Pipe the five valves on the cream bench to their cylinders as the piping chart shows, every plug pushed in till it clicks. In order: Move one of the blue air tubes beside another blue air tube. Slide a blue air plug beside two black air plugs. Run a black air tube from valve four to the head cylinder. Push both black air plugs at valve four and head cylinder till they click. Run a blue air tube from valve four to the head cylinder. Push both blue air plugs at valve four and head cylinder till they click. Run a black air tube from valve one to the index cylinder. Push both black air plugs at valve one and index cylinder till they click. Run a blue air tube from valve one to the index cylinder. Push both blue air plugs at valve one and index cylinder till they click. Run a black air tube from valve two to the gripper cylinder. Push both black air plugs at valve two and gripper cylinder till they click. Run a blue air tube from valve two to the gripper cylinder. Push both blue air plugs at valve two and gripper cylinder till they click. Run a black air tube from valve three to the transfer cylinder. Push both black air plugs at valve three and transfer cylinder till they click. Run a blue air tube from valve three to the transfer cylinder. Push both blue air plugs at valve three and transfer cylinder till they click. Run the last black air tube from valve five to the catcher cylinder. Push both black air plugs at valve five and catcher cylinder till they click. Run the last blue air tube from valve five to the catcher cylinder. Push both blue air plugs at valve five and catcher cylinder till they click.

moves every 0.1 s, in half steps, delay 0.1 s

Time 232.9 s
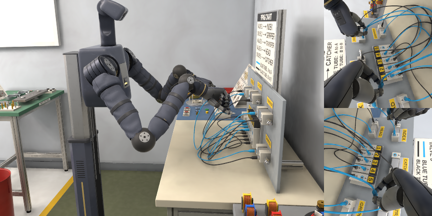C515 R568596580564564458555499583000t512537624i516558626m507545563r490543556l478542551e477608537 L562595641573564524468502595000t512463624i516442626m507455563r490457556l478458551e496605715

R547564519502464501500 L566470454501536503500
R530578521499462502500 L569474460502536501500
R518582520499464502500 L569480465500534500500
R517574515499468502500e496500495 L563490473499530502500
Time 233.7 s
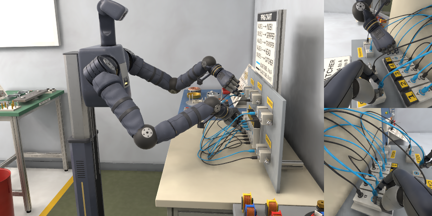C515 R584620588575566491512500599000t512537625i516558626m507545563r490543556l478542551e479605534 L588587624575565491511500599000t512463624i516442626m507455563r490457556l478458551e513590707

Rt502507498i501493498m500500501r500499501l501499501 L503502499t503492498i502509497
Rt502508498m500499502r500499502l501499502 Lt502493498i501507497m500501501r500500501l500500501
Lt502492498i501507498m500501502r500501502
R500500500 Ll500501502
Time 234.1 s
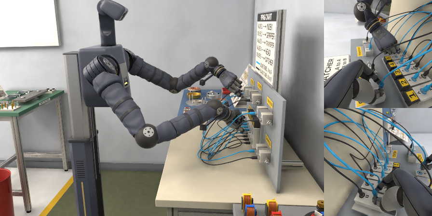C515 R586622588575565491511500599000t513536624i516559626m507544564r490542557l478541552e480604534 L589588624575565491512500599001t513464624i516442626m507455563r490457557l478458551e513589706

R502500501501502503500 L503500499499498502500m500500502
R504502505501508506500 L506500499499492502500
R507502504501512506500 L508498498499490502500
R508500502 L508500498501494503500
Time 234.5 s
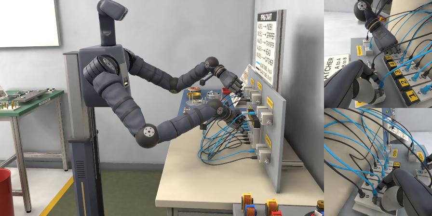C515 R586622589574567490514500599000t513536624i516559626m507544565r490542558l478541553e481605535 L590588624575566493509500600000t513464624i516441626m507455565r490458558l478459553e513589705

R509498501 L510500499
R508500498 L510500499
R507500497 L507498500
Ri502491497m500500501r500499501
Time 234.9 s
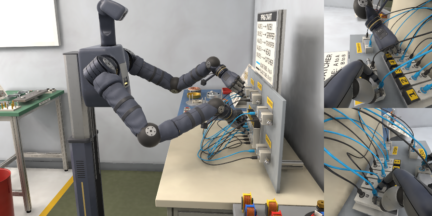C515 R588622589572568488517500599000t513536624i516559626m507544565r490542558l478541553e482604537 L592588624574567495506500600000t513464624i516442626m507455565r490458558l478459553e514589703

hold
R502500501
Ri500492498
Rl500499501
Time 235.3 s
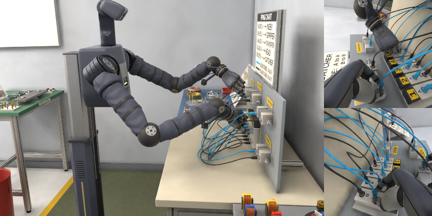C515 R588622589572568488517500599000t513536625i517558626m507544566r490542559l478541553e483604537 L592588624574567495507500600000t513464624i516442626m507455565r490458558l478459553e515588703

Rt501509497i501491497 Lt501491497i502509497r500500501
R504502500t502513495i503486495m500500499r500501499l501500500 L504502500t501487496i502514495r500500499
R508502498t502514495r500501498l500501499 L507502500t501486496m500500499l501499499
R514502497t502516495i502485495m500501498l500501498 L513502498t502484495i502515495m500500498r500499498
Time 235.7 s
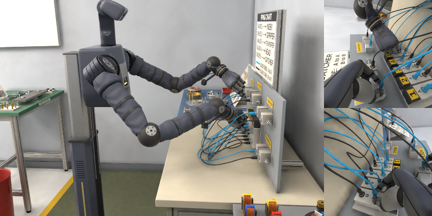C515 R589622589572568488517500599000t513536624i516558626m507544566r490542559l478540553e483604537 L593588624574567495507500600000t513464624i516442626m507455566r490458558l478459553e515588703

R519502495t502518493i502482493r500501498 L520504498t502482493i503518493l500499498
R518504497t502521492i502480492m500501498 L519504500t503479492i504520492m500500498
R513504498t503523491i504477490 L514504499t503477491i504523490r500500499
Rt503525490i505474489 Lt503475489i504525488
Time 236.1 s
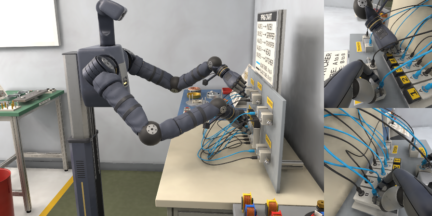C515 R590622589572568488517500599000t513537624i516558626m507545564r490543556l478541551e484603538 L594588624574567495507500600000t513463624i517442626m507455564r490457557l478458551e515588702

Rt503528488i505472487 Lt503472488i501527487
hold
Rt503527488i505473487 Lt504473488
R511504497
